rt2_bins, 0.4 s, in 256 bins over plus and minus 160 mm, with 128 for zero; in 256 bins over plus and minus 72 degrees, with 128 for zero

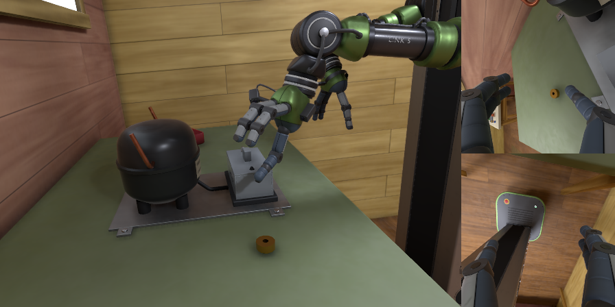R 160 -156 910, 0 0 -100, 26 -97 0, 126, tips 0 -75 146, 12 74 147, -12 74 147. L 482 281 978, 67 52 -53, -26 -50 -83, 87, tips 0 53 145, 12 -52 146, -12 -52 146. Base. Camera 564 766 1154, -8 -94 -32, -99 11 -8

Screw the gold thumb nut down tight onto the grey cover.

0 128 128 128 128 128 128 0 128 128 128 128 128 128 128 128 128 130 144 120 92 129 184 77 128 128 128 128 128 128 128 128 128 128 128 128
